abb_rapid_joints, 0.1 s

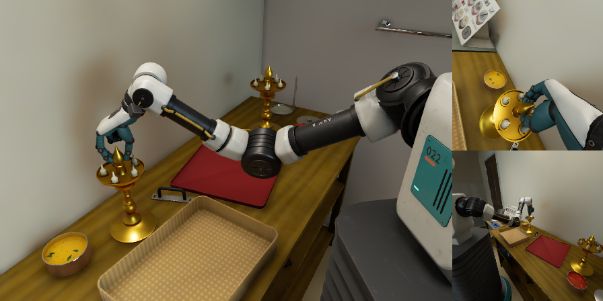R joints 47 25 81 21 -90 1, 610 -415 249, 0 0 -100, 100 -10 0, 21, tips 14 29 124, 24 65 125, 6 65 125, -10 40 60, -21 40 54. Torso joints 361. Base. Camera 420 342 728, -10 -84 -54, -99 13 -2
MoveAbsJ [47.4,25.0,80.8,21.3,-90.4,0.6], vmax, fine, tool0;
g_MoveTo 20.9;
Set_thumb [13.7,29.3,123.8];
Set_index [24.1,65.3,124.9];
Set_middle [6.5,65.1,124.5];
Set_ring [-9.6,40.1,60.3];
Set_little [-21.2,39.7,54.5];
Set_torso [361.1];
Set_base [0.0,0.0,0.0];

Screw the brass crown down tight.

MoveAbsJ [48.7,17.0,78.0,-4.2,-92.4,24.5], vmax, fine, tool0;
g_MoveTo 5.9;
Set_thumb [19.4,60.2,110.8];
Set_index [21.1,50.5,120.0];
Set_middle [6.0,51.4,118.6];
Set_ring [-9.7,40.2,59.1];
Set_little [-21.2,40.7,52.5];
Set_base [0.1,0.0,0.0];
